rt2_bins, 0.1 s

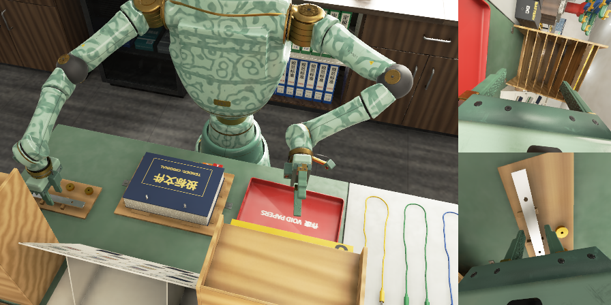R 583 -429 39, 0 -1 -100, -100 4 0, 40. L 545 303 171, 97 11 -21, 21 1 98, 110. Base. Camera 1249 269 1147, -65 -14 -75, -22 98 0

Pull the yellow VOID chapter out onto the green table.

0 124 137 139 128 128 128 137 128 128 128 128 128 128 0 128 128 128
